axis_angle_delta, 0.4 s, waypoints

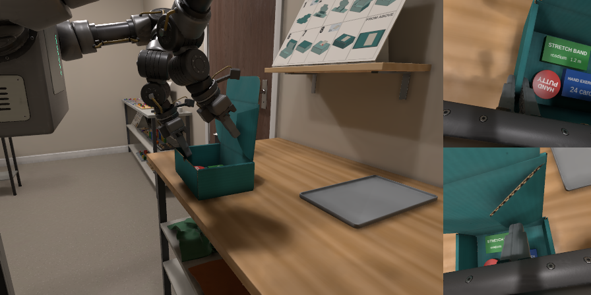R 531 -85 152, 61 6 -79, 1 -100 -7, 0. L 451 90 63, 41 -2 -91, -3 -100 0, 9. Base. Camera 200 -706 297, 41 87 -26, 90 -43 0

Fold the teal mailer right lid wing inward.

right position: -7.8 -3.0 -1.4; rotation: -0.24 0.95 -0.18 7.9; gripper: 1.8
left position: 0.0 0.1 -0.8; rotation: 0.39 0.92 -0.01 0.5; gripper: 3.4
base: 0.0 0.0 0.0
